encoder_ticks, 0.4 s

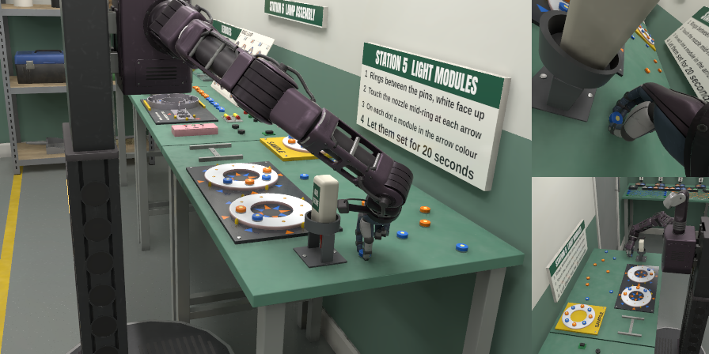R joints 48 75 -83 61 142 -62 -111, 371 -454 792, 0 0 -100, 35 94 0, 17, tips 13 25 104, 20 55 105, 5 55 105, -8 34 52, -17 33 47. Torso joints 674. Base. Camera -170 -1339 1303, 33 88 -34, 94 -34 4
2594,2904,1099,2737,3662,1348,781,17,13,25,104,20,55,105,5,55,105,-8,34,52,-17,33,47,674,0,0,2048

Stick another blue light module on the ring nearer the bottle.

2598,2913,1100,2751,3657,1349,789,3,13,36,101,19,49,104,5,48,103,-8,34,49,-17,33,44,674,0,0,2048
